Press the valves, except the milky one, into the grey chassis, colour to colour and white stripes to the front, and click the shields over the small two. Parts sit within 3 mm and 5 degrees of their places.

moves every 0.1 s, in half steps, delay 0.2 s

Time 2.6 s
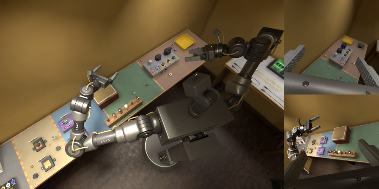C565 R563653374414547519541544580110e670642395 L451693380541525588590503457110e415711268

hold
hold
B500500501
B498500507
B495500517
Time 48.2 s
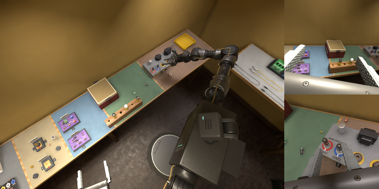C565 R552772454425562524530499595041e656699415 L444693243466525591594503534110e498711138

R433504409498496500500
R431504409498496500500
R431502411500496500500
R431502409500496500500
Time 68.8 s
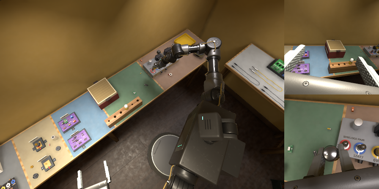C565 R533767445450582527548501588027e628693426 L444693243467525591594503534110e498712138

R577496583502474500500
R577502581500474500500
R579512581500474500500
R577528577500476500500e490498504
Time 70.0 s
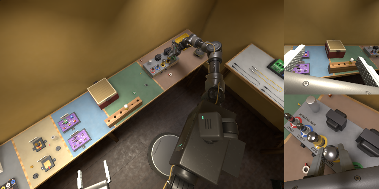C565 R569785484443582503507501600027e631701425 L444693243466525591594503534110e498711138

R500504498
hold
hold
hold
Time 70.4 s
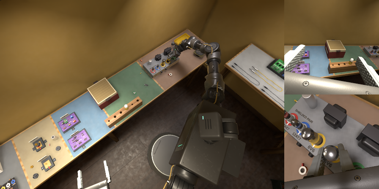C565 R570789484443582504507501600027e630702425 L444693243466525591594503534110e498711138

R500500500
R500502502
R500506502
R500510500
R500512498
R500512500
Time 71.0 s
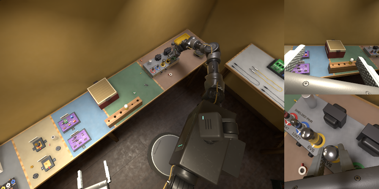C565 R570790484443582504507501600027e630703426 L444693243466525591594503534110e498711138

R500510500
R500512500
R500512500
R500512500
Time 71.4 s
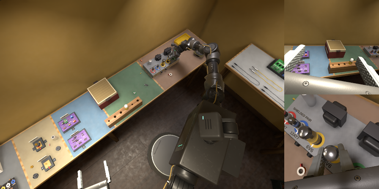C565 R570792484443582504507501600027e629704426 L444693243466525591594503534110e498711138

R500512500
R500514500
R500520500
R500524500
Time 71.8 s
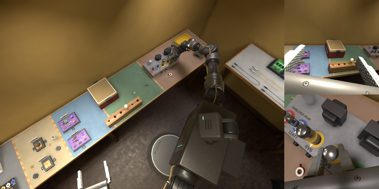C565 R570794484443582504507500600027e628705426 L445693242466524591594503534110e498711138

R500530500
R500534500
R500538500
R498508508500500500500
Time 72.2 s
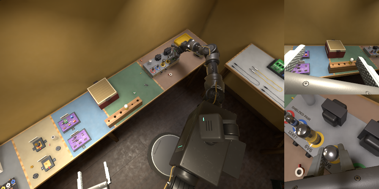C565 R570794484443582504508500600027e628706426 L445693242466524591594503534110e498711138

hold
hold
hold
hold
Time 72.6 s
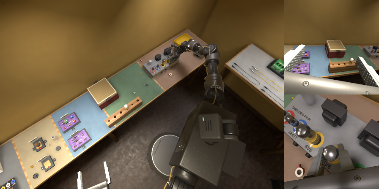C565 R570794484442582504508500600027e628705426 L444693242467524591594502534110e498712138

hold
R500504504500500500500
hold
hold
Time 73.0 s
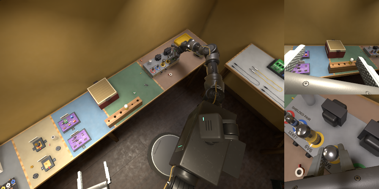C565 R570794484442582504508500600027e628706426 L445693242466524591594503534110e498711138

hold
hold
R500502502
hold
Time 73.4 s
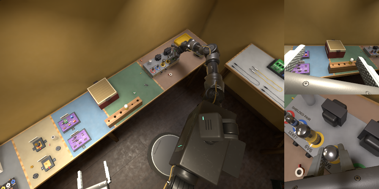C565 R570794484442582504508500600027e629705426 L444693242466524591594503534110e498711138

hold
hold
R500502502500500500514
hold
hold
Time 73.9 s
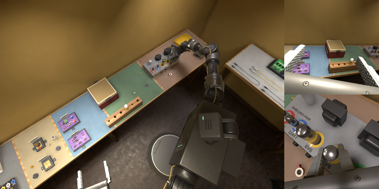C565 R570794484442582504508500600027e629705426 L444693243466524591594503534110e498711138

hold
hold
hold
hold
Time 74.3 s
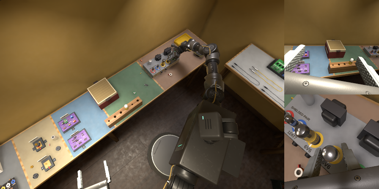C565 R570794485442582504508500600041e629705426 L444693243466525591594503534110e498711138

hold
hold
R500484502
R500464504500502500500
R504434506500508504500
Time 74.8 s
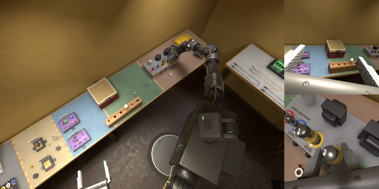C565 R570794485442582504508500600041e629705426 L444693243466525591594503534110e498711138

R510410504500514506500
R514396502502522512500
R518392502502530516500
R522398504504534516500
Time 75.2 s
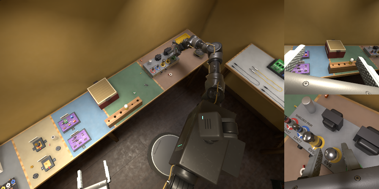C565 R570783486441580507513500599041e635701424 L444693243466525591594503534110e498711138

R522404506504536516500
R522410506506534516500
R520418504506532516500
R516430504506526512500e540518474
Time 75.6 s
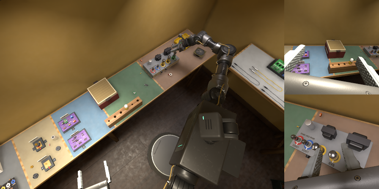C565 R575762486436573524535500594041e652700417 L445693243466524591594503534110e498711138

R514444504504522510500
R510460504502516508500
R506476502502510504500
R502488502
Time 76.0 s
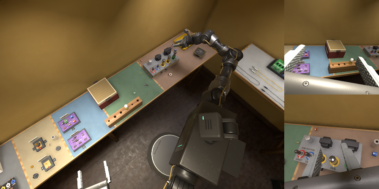C565 R578747487436566539553500585041e662703412 L444693243466524591594503534110e498711138

hold
hold
hold
B502500497
B509500486
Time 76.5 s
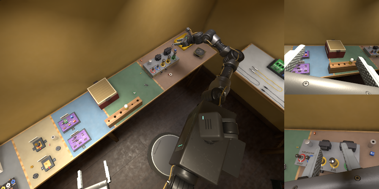C565 R579744487437565543556500583041e663703411 L444693243466525591594503534110e498711138

B518500470
R498504504 L494504508 B526499455
R498506508 B533498443
L494502510 B539498435
